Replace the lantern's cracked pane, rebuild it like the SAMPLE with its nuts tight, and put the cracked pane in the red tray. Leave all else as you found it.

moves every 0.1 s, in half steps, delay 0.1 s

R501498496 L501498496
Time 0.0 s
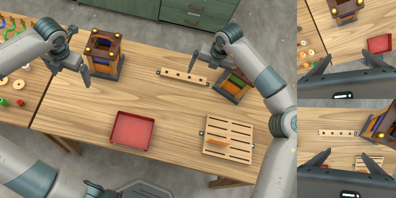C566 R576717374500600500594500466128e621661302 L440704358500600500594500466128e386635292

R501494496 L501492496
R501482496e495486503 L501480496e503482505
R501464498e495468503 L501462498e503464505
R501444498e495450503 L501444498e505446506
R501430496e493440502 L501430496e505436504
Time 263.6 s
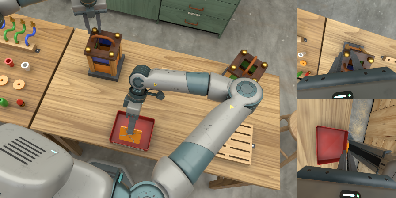C566 R498736316489587451480450416005e585661324 L454715426500600500595500531034e383643378

L499498498500344500500e509484495
L499498498502344499500
L499496498502352499500
L498498496500392500500e510488497
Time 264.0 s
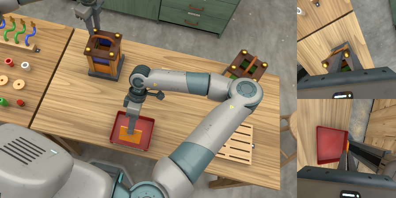C566 R498736316489587451480450416005e585661324 L454715426500600500531500595034e384639377

L498498496500444500466
L499498498500520500500
L499498498500582500500
L499498498500624500500e500522504
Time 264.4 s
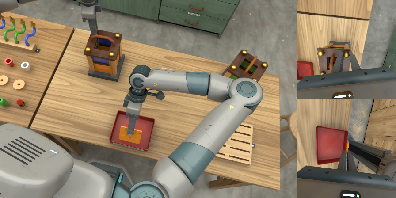C566 R498736316489587451480450416005e585661324 L454715426500600500506500600024e385638377

L498498496500644500500
L498498496500652500500e500520504
L498498496500654500500
L498498496500654500500
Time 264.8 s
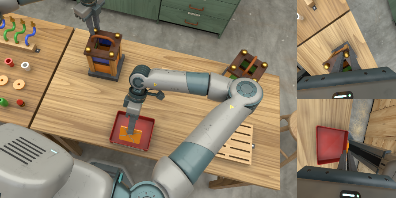C566 R498736316489587451480450416005e585661324 L454715426500600500573500568024e384641378

L498498496500654500500e503522505
L498498496498654501500
L498498496498656501500
L498498496498656501500e506518504
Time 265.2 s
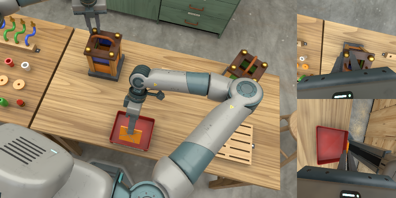C566 R498736316489587451480450416005e585661324 L455715426500600500600500492024e383644378

L496498497500656500500
L496498497500654500500
L496498497500654500500e507518505
L496498497500654500500
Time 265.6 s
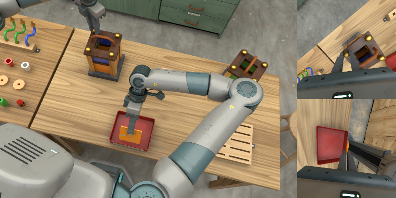C566 R499736316489587451480450416005e585661324 L455715426500600500560500420024e382647379

L496498497500654500500
L496498497500654500500e509514504
L496498497500656500500
L497498499501656502500
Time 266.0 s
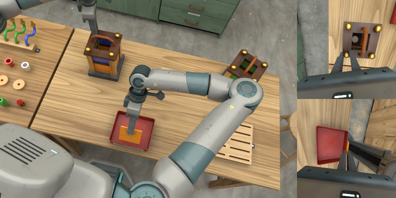C566 R499736316489587451480450416005e585661324 L455715426500600500482500402024e382649379

L497498499501656502500e508514503
L497498499501654502500
L497498499500654500500e511510504
L497498499500654500500
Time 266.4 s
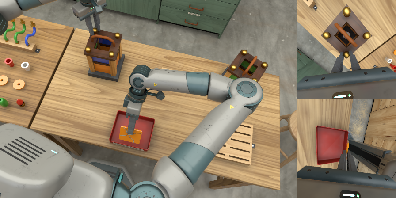C566 R498736316489587451480450416005e585661324 L455715426500600500414500448024e382651379

L497498499500648500500
L497498499501608502500
L497498499501564502500
hold
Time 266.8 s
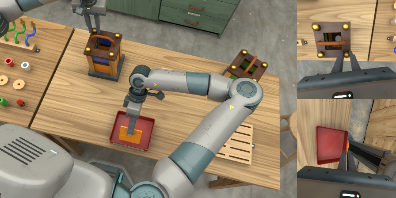C566 R498736316489587451480450416005e585661324 L454715426500600500401500513024e382652380

hold
hold
hold
L497498499500454500510e506490499
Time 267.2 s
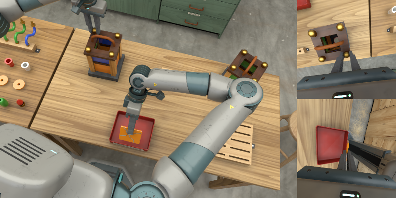C566 R498736316489587451480450416005e585661324 L454715426500600500403500525024e382652380

L497498499500406500500
L498498496500370500500
L500496496500354500500
L500496496501348502500e509494500
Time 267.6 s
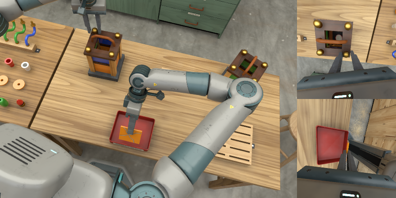C566 R498736316489587451480450416005e585661324 L454715426500600500402500478034e382651380

L499498498501346502500
L499498498500346500500e512488501
L499498498500346500500
L499498498500346500500e508488498
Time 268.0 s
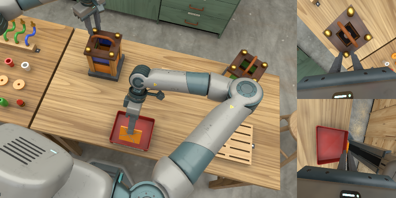C566 R498736316489587451480450416005e585661324 L454715426500600500441500419034e382650379

L498498496500344500500
L499498498500344500500e508488498
L498498496500344500500
L498498496500346500500
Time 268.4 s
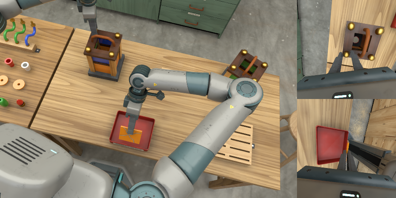C566 R498736316489587451480450416005e585661324 L454715426500600500531500405034e383647379

L500498496500346500500e508488498
L499498498500346500500
L499496498500346500500
L499496498500346500500e510486497
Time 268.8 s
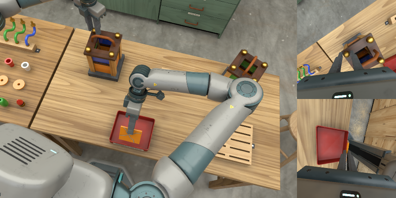C566 R498736316489587451480450416005e585661324 L454715426500600500591500459034e383645379

L498498496500344500500
L499498498500344500500e509482495
L499498498500344500500
L499498498502346499500
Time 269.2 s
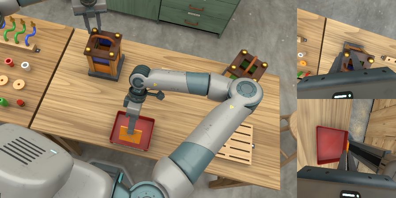C566 R498736316489587451480450416005e585661324 L454715426500600500595500531034e384643378

L498498496500346500500e510484497
L498498496500346500500
L499498498500352500500
L499498498502392499500
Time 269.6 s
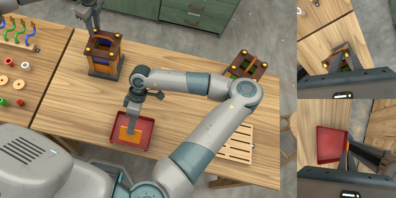C566 R498736316489587451480450416005e585661324 L454715426500600500531500595034e384639377

L499498498502444499466
L499498498500520500500e504506500
L498498496500582500500
L498498496500624500500e503520505
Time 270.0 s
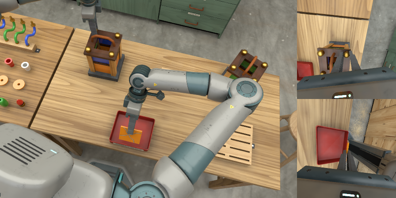C566 R498736316489587451480450416005e585661324 L454715426500600500506500600024e384639377

L498498496500644500500
L498498496500650500500e503522505
L498498496500654500500
L498498496500654500500e503522505
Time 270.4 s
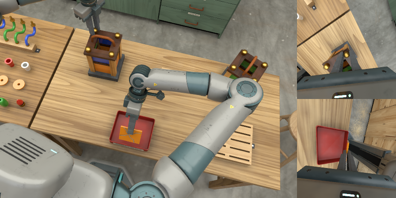C566 R498736316489587451480450416005e585661324 L454715426500600500573500568024e383642378

L498498496500654500500
L498498496500654500500e505522506
L498498496500656500500
L498498496498656501500e509520504
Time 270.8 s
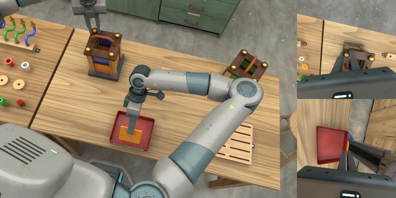C566 R498736316489587451480450416005e585661324 L454715426500600500600500502024e383644378

L498498496501656502500
L496498497501654502500e509514504
L497498499501654502500
L497498499500654500500
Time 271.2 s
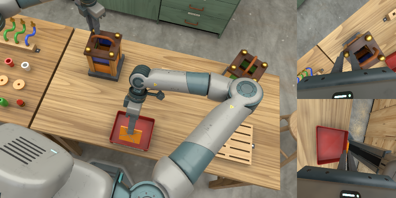C566 R498736316489587451480450416005e585661324 L455715426500600500568500427024e382646379

L497498499500656500500e508512503
L497498499500656500500
L497498499500656500500
L496498497501654502500
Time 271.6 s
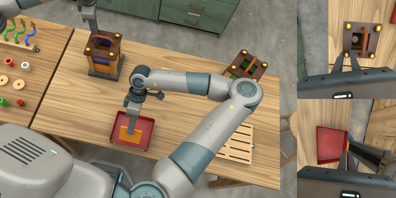C566 R498736316489587451480450416005e585661324 L454715426500600500491500400024e382648379

L496498497500654500500e509516504
L496498497500654500500
L496498497500656500500e508508503
L499498498500656500500
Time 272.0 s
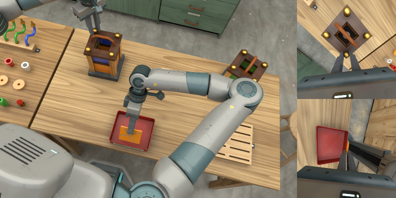C566 R499736316489587451480450416005e585661324 L454715426500600500415500448025e382651379

L498498496500656500500
L498498496500656500500e504508500
L498498496500650500500
L498498496500610500500
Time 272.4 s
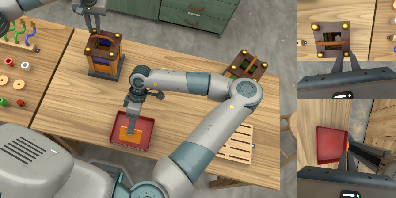C566 R499736316489587451480450416005e585661324 L454715426500600500402500518025e382652380

L498498496500566500500
hold
hold
hold
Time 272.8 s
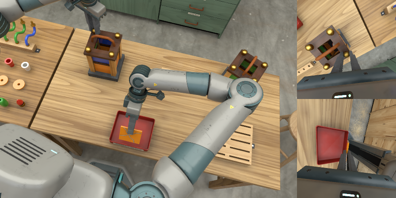C566 R498736316489587451480450416005e585661324 L454715426500600500420500560024e383652380

hold
L496498497500502500516
hold
hold
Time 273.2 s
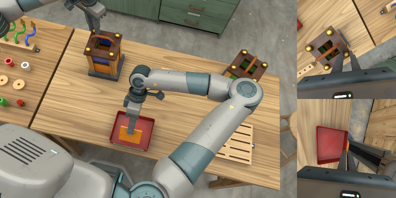C566 R498736316489587451480450416005e585661324 L454715426500600500421500561040e382652380

L499498498
R501502497 L499492498500502500503
R501524497 L499458498
R503548496e501526502 L494420496502500499534
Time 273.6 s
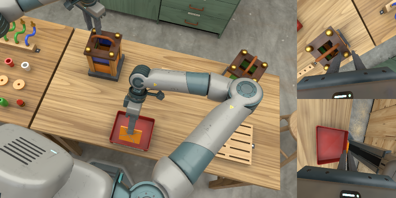C566 R498736316489587451480450416005e585661324 L454715426500600500421500562043e383652380

R504562494 L475384495
R504564494 L448376490500500500526
R502558495 L406418487
R501548497 L370474483500500500519e390492477
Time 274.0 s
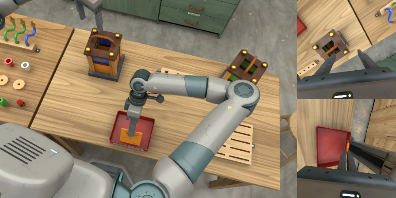C566 R499745315489586451481450416005e585666324 L451701426500600500421500562099e380645378

R499532498 L349520480e368516473
L344542480500500500510e365530467
L362544480e383534467
L388538483e410530472
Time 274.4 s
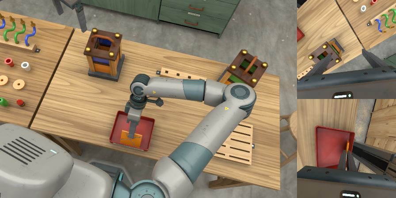C566 R499751315489586451480450416005e585670324 L427701423500600501421500562128e356646373

L428524487e446520482
Le476512492
hold
hold
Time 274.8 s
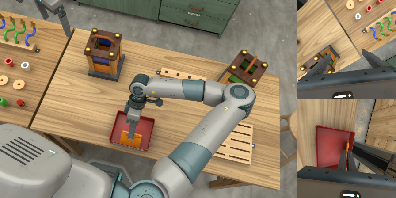C566 R499751315489587451480450416005e585670324 L416705421500600500422500562128e348649370

hold
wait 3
L503498496
hold
hold
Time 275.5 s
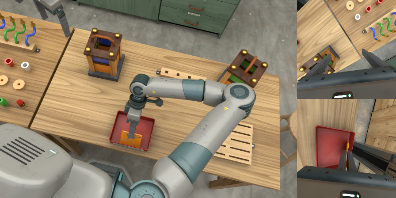C566 R499751315489586451480450416005e585670324 L416705421500600500422500562128e348649370

hold
hold
R501500497500500500523
hold
hold
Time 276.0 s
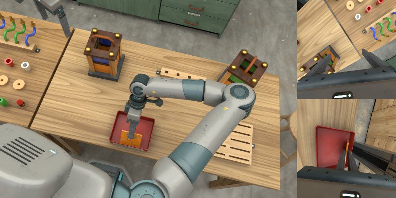C566 R499751315489586451480450416028e585670324 L416705421500600500422500562128e348649370

hold
R501506502
R503518510
R504530516
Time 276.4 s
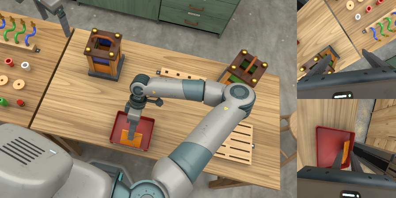C566 R499752316489586451480450416028e585671324 L416705421500600500422500562128e348649370

R505538520
R506536526
R507528532
R509506536
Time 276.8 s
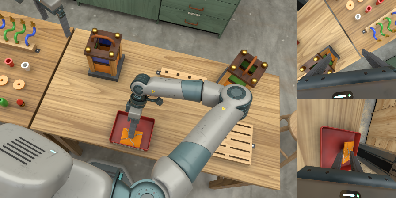C566 R500757319489586451480449416028e584674325 L416705421500600500422500562128e348649370

R509476531e499482503
R507444523e504462500
R504418516e504444500 L501498497
R502398508503500501540
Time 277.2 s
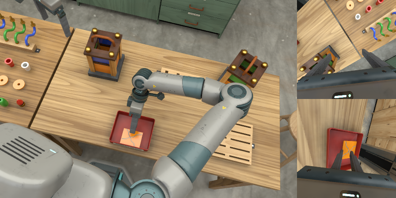C566 R501754324489586451480450416028e584672325 L416705421500600500422500562128e348649370

R502382504500500500540
R500382500500500500540
R501392497500500500540
R499418498500500500540
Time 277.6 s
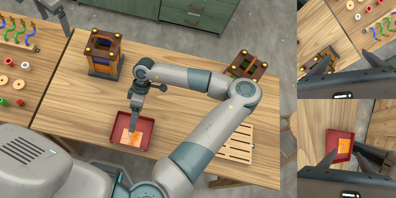C566 R502736325488587452480450415097e585662324 L416705421500600500422500562128e348649370

R501450497500500500520
hold
hold
hold
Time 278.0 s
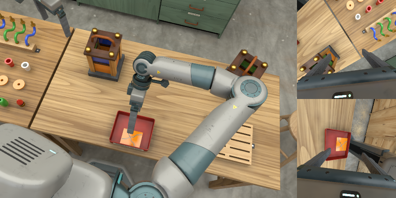C566 R502728325488587452480450415128e586656323 L416705421500600500422500562128e349649370

hold
hold
hold
hold
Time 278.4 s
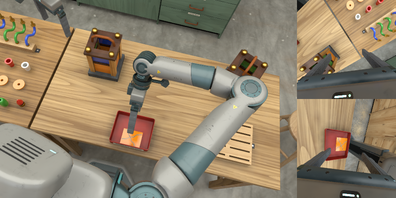C566 R502728325488587452480450415128e586656323 L416705421500600500422500562128e349649370

R501500497
hold
hold
hold
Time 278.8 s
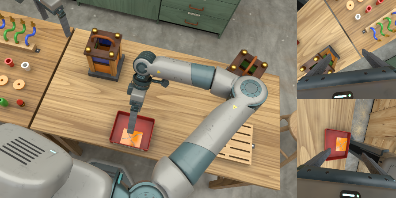C566 R502728325488587452480450416128e586656323 L416705421500600500422500562128e349649370

done
